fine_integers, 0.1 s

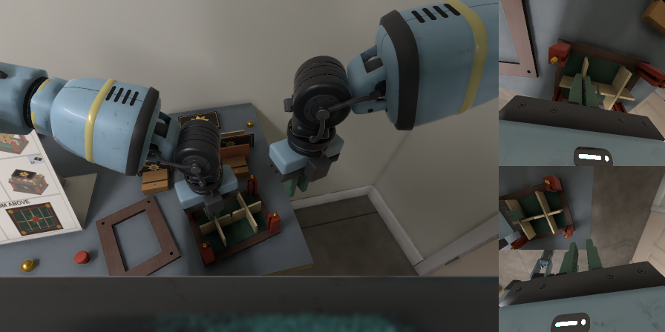R 364 -91 155, 0 0 -100, 43 -90 0, 18. L 363 81 55, -1 0 -100, 44 -90 0, 4. Base. Head 0 50. Camera 94 0 541, 64 0 -77, 0 -100 0
36447,-9079,15542,-30592,-6992,36,1762,36266,8119,5482,-30592,-7010,95,362,0,0,0,-4,8711

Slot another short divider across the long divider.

36465,-9085,15552,-30592,-6993,32,1762,36267,8120,5230,-30597,-7004,70,0,0,-1,-1,25,8696
